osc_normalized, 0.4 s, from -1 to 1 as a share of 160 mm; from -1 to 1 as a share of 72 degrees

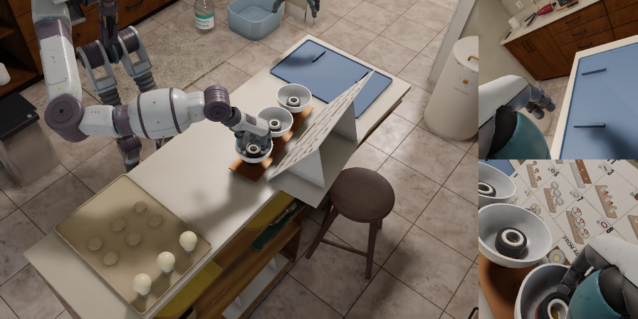R 781 91 96, -2 0 -100, 61 79 -1, 28, tips 21 26 154, 22 92 154, 9 56 79. L 382 613 194, 0 0 -100, -71 -71 0, 119, tips 22 22 148, 30 -138 149, 6 -138 150. Camera 1557 -552 1267, -50 38 -78, 60 80 0

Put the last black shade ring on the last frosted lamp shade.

[-0.002, -0.004, -0.002, -0.001, -0.002, -0.514, 0.79, 0.000, 0.000, 0.000, 0.000, 0.000, 0.000, 0.000, 0.000, 0.000, 0.002, -0.001, 0.000, 0.000, 0.000, 0.000, -1.00, 0.000, 0.000, 0.000, 0.000, 0.000, 0.000, 0.000, 0.000, 0.000]
